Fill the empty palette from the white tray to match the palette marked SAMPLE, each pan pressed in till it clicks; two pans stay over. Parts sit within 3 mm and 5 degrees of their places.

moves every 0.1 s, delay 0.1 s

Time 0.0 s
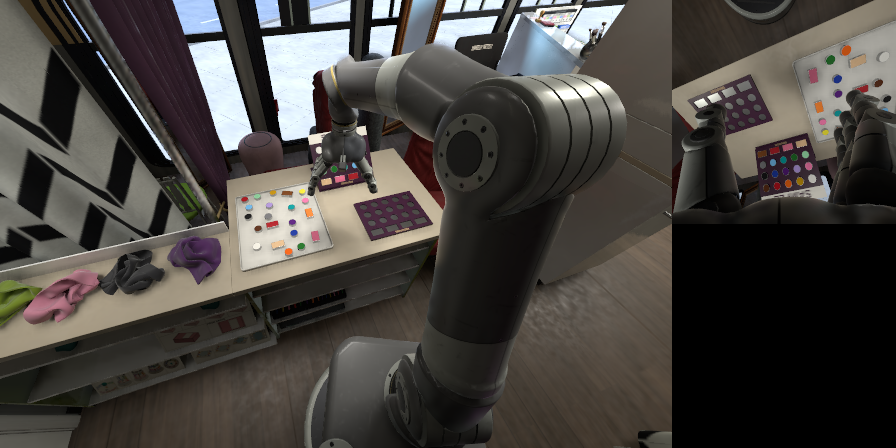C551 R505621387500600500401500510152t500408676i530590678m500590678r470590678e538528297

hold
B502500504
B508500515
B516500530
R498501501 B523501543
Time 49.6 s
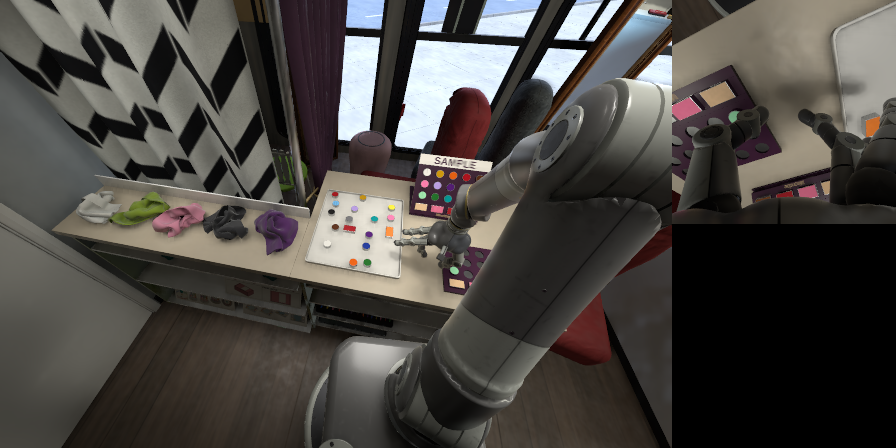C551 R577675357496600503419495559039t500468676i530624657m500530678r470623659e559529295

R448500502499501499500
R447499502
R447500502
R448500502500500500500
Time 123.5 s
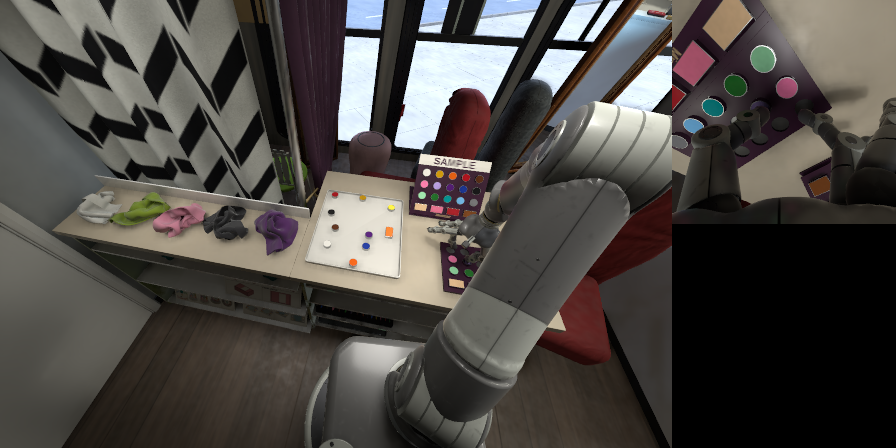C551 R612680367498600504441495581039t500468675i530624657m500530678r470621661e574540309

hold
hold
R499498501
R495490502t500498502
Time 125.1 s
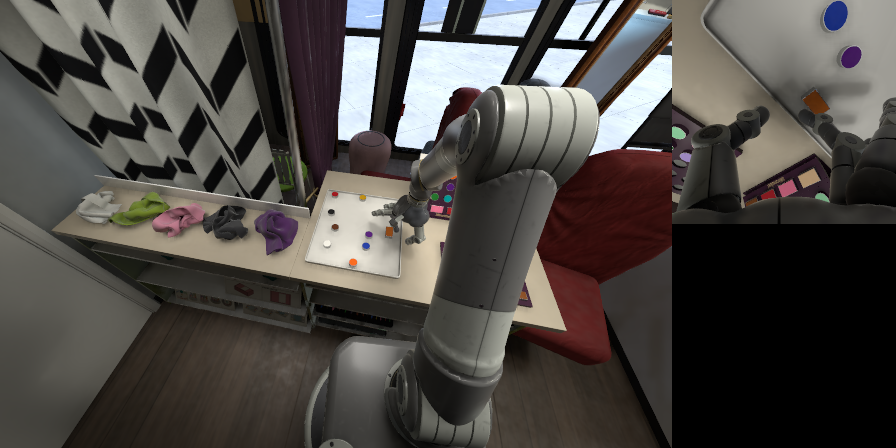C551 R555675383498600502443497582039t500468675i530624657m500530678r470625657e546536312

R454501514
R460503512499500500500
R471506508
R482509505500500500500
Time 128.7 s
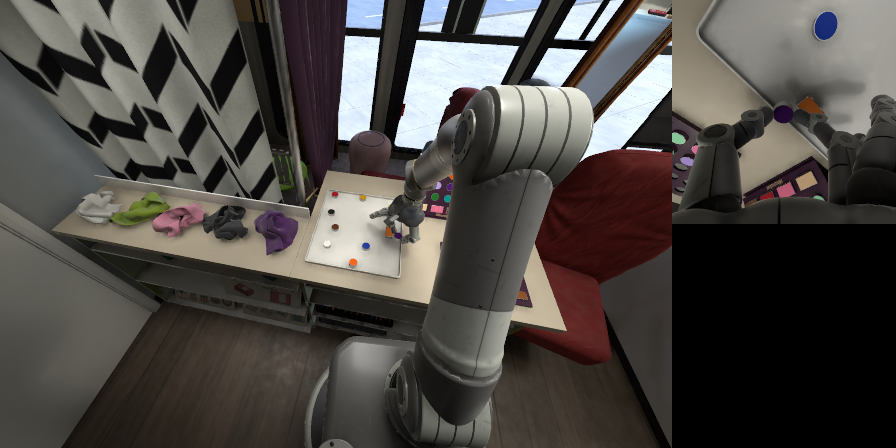C551 R563675380499600502444498583026t500474675i530614665m500523678r470614666e550536310

R550500483
R549500483
R549500483499501499500
R550500483
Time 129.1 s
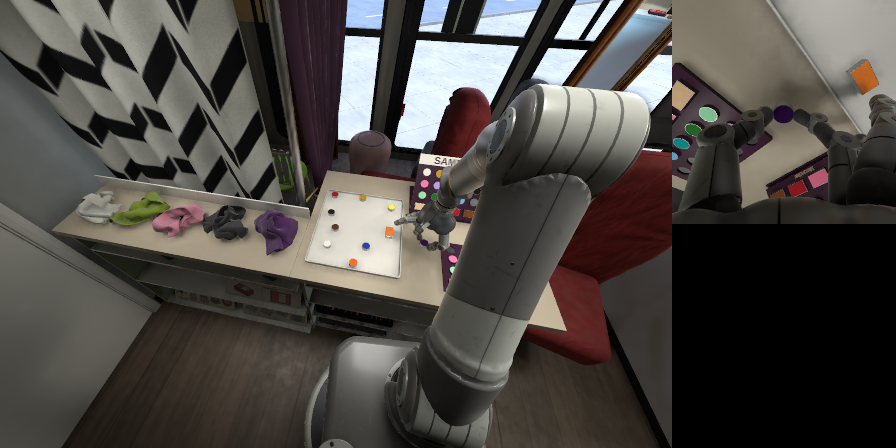C551 R582675373499600502444498583026t500474675i530613666m500523678r470614666e557535308

R550500484
R550500483
R550500483
R550500484
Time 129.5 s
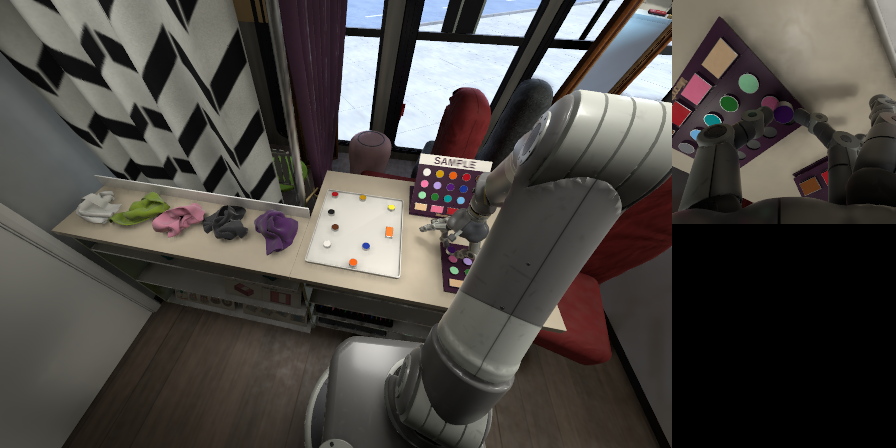C551 R607675365499600501445499583026t500474675i530613666m500523678r470614666e569536306

R546500485e518505499
R541501486e516506500
R533502489e515506500
R525505491e513506501
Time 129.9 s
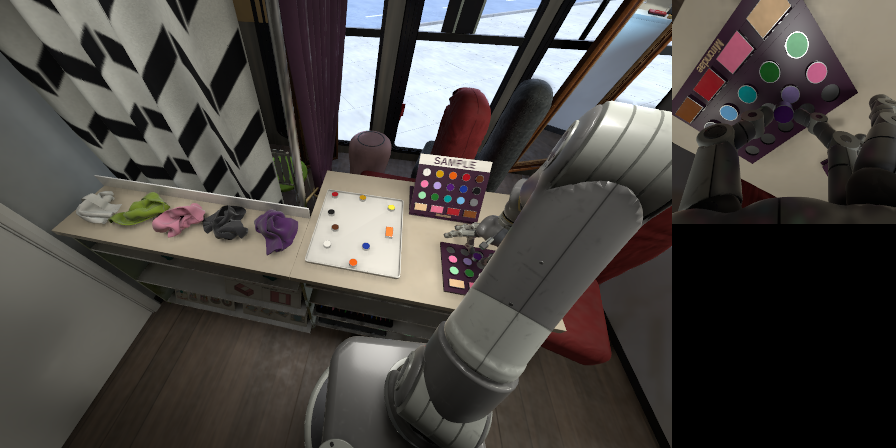C551 R624675359499600501445499583026t500474675i530613666m500523678r470614666e575539305

R515506495e509505502
R506507498e505504502
R501505500e502502502
R500503500e500501502
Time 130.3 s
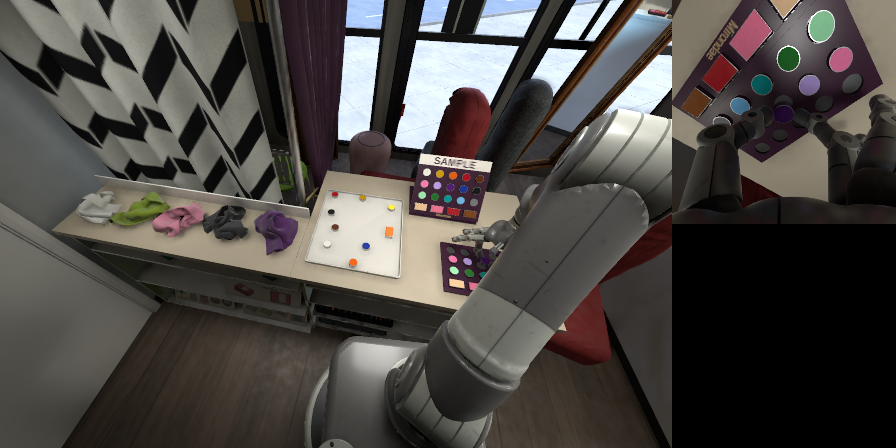C551 R630678357499600501445499583026t500474675i530613666m500523678r470614666e579541306

R500501500e500500501
hold
hold
hold
R499505500
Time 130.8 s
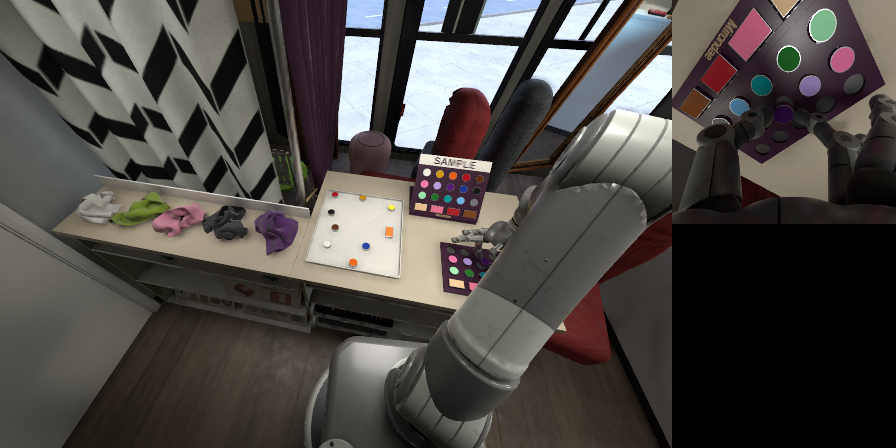C551 R630679357499600501445499583026t500474675i530613666m500523678r470614666e579541306

R499509500
R499510500
R500507499
R500504499
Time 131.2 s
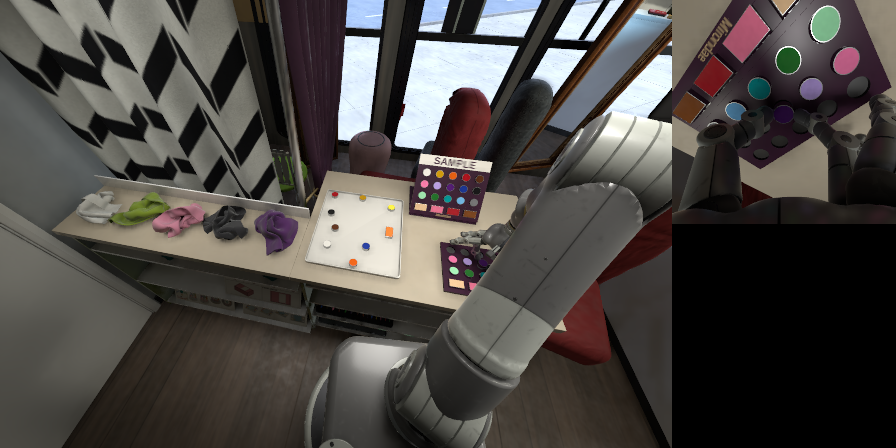C551 R629682357499600501445499583026t500474675i530613666m500523678r470614666e581543308

hold
hold
Rt500501500m500498500r500502499
Rt500501500m500499500r500501500
Rt500498500m500502500
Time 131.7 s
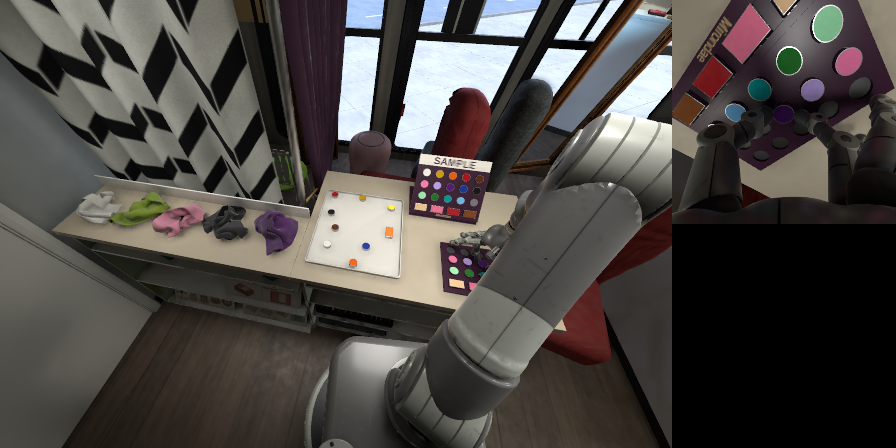C551 R629683357500600501445499583027t500474675i530613666m500524678r470615665e581543308

Rt500497500m500503500
Rt500495500m500504500
hold
Rt500496500
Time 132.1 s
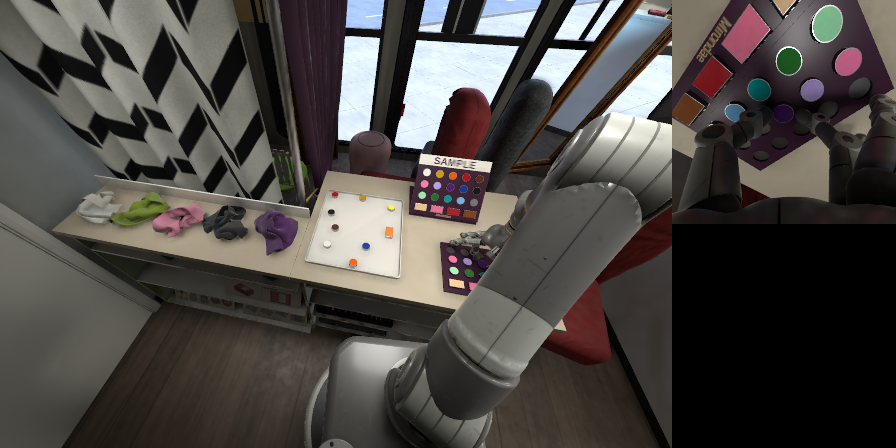C551 R629683357500600501445499583034t500470675i530613666m500528678r470614666e581543308

Rt500496500
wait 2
R500496500
R500489500
R495487507502500501500t500501501i500505497m500501500r500505496
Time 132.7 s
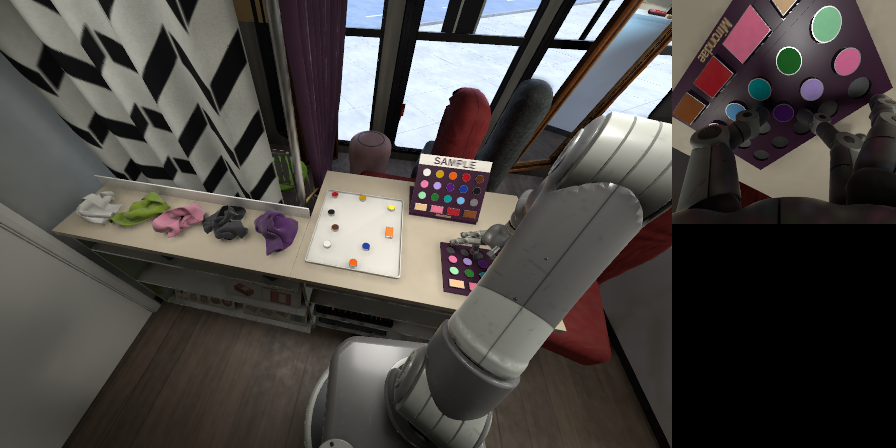C551 R629681357499600501445499583038t500467675i530613666m500528678r470614666e580542307

R487493521504500502500i500508494m500502500r500507494
R486501523503500502500i500508494r500506495
R492507512i500506495r500505496
R498508502r500505496
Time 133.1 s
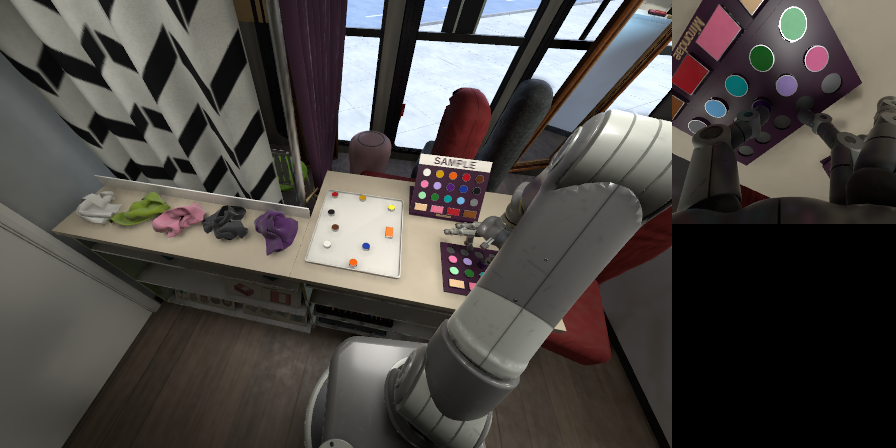C551 R625680364497600505445495583038t500468676i530622659m500530678r470617664e580542308

R500508499i500502498r500505496
R500509500t500499500r500505495
R499509500
Rt500498501
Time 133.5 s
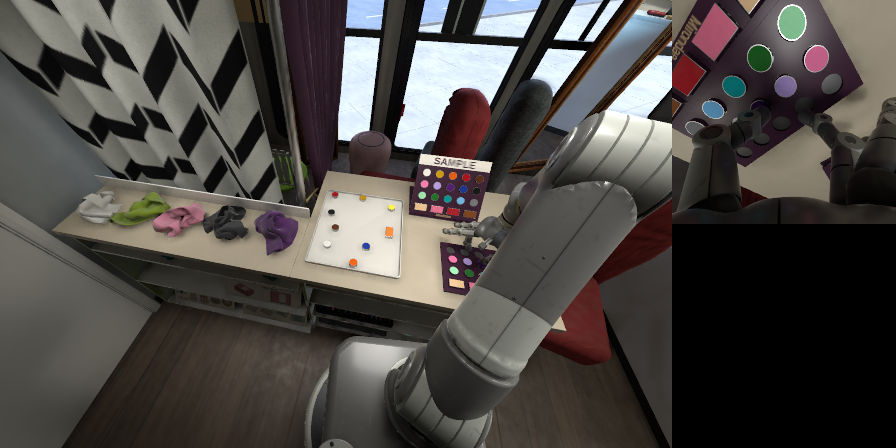C551 R625680365498600504445496583038t500469675i530624657m500530678r470620661e580543309

R500508500501500502500t500498501r500503497
Rt500497502r500503497
Rr500503497
R499507500r500503497
R498501500r500506494
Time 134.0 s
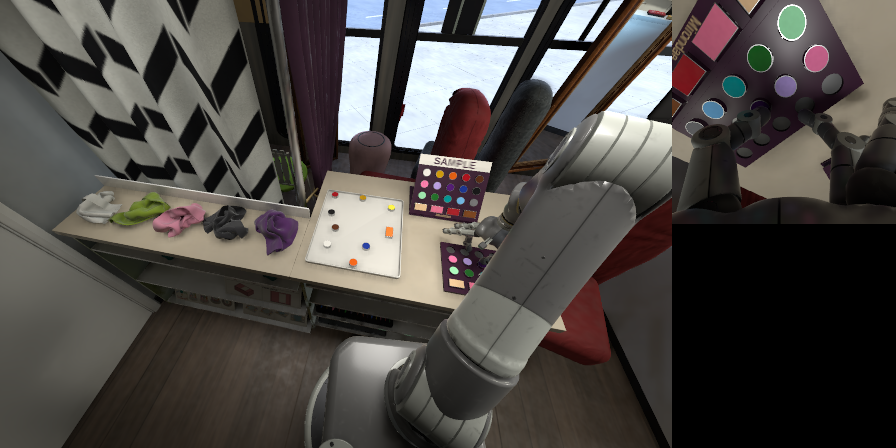C551 R625680365498600504445496584038t500469675i530624657m500530678r470618663e580543309

R497492500t500497502
R485487501
R469486503501501500500t500501500
R455491506500501499500
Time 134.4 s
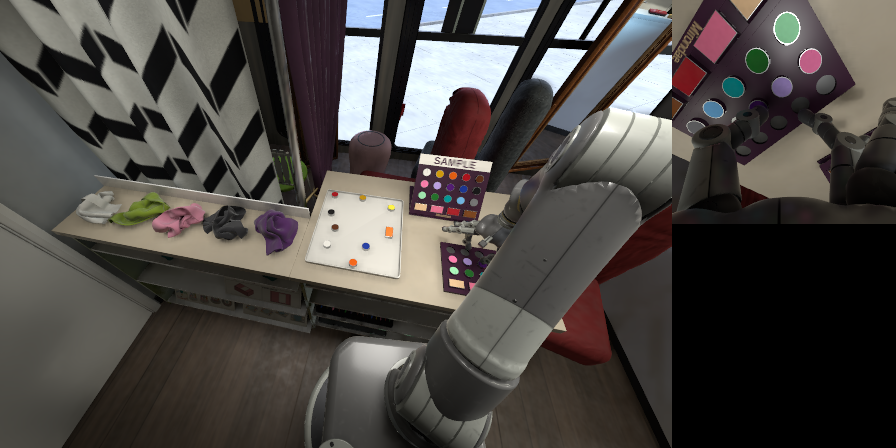C551 R620677365497600505445494584041t500466677i530624657m500530678r470618663e575539306

R448496507t500502499r500506494
R446499507499500500500
R445500507
R444500507
